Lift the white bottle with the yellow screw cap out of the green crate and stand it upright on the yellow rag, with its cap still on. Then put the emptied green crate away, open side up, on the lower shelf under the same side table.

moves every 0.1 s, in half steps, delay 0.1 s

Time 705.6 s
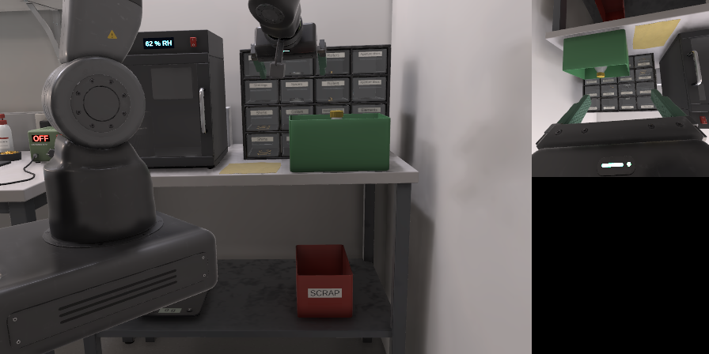C513 R514498495516550585401503516110e449399416

hold
R500500500498498498500
R501504504495492491500
R503510509489480480500
R506516515481466467500
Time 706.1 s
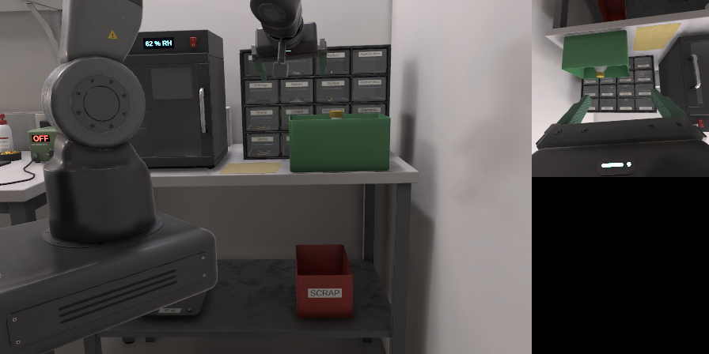C513 R515499495514552584401509512110e449399416

R509520522475452453500
R514524527471440441500
R521526530467428432500
R527528535466418425500
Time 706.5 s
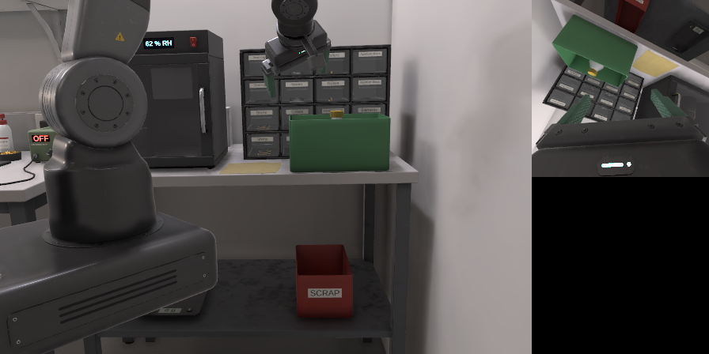C513 R517504500505564577416544469110e455400421

R534526540464412421500
R539520547465408419500
R542514551466404422500
R544508556468404424500
